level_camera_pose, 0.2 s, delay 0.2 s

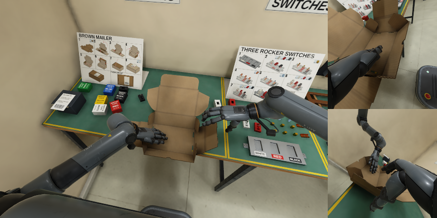R 226 554 342, -38 92 5, -91 -38 14, 96, tips 16 -13 121, 29 105 124, 6 107 125, -18 107 121. L -76 680 296, -1 96 -26, -81 -16 -56, 28, tips 58 -103 74, 33 -143 97, 6 -152 103, -22 -143 98. Base. Head 10 52. Camera 1514, 0 79 62, 100 0 0
R556639335462592505409462514096t500500500i500500500m500500500r500500500 L481670324499596474419484444028t500500500i500500500m500500500r500500500 B500500500 E500500

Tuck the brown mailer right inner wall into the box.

R557636335463593505408463515096i500502499m500499501 L480671323495595469419478445027t501500500m500501501r500500501
